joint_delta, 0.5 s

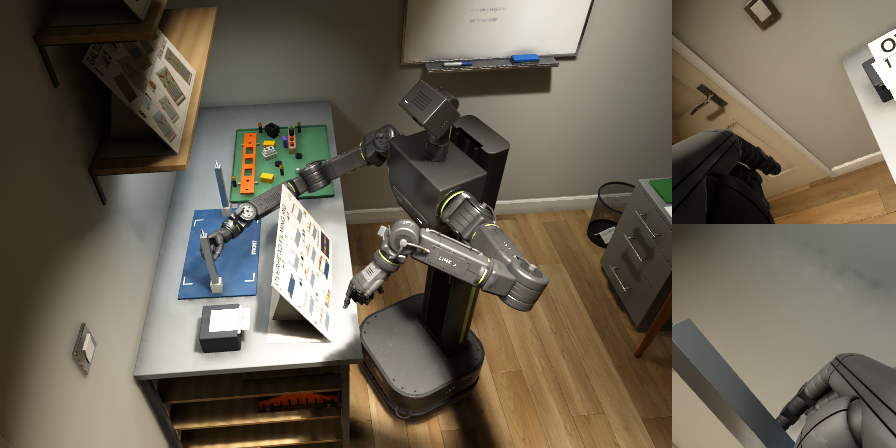R joints 47 33 -41 66 108 -13 24, 732 -178 150, 42 90 -13, 91 -42 4, 8, tips 13 24 104, 13 51 105, 5 38 53, -9 36 47, -18 35 43. L joints 134 73 -106 118 87 -81 45, 468 301 324, 0 0 -100, -100 0 0, 60, tips 13 11 103, 13 -88 104, 5 -37 62, -9 -34 55, -18 -33 51. Torso joints 691. Base. Camera 903 1028 1386, -32 -65 -69, -89 46 -2

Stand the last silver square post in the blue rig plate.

R479481530486509487452492t502516495i502485495m500500500r500500500l501499501 L500500500500500500500499t500500500i500499500m500500500r500500500l500500500 B500500500
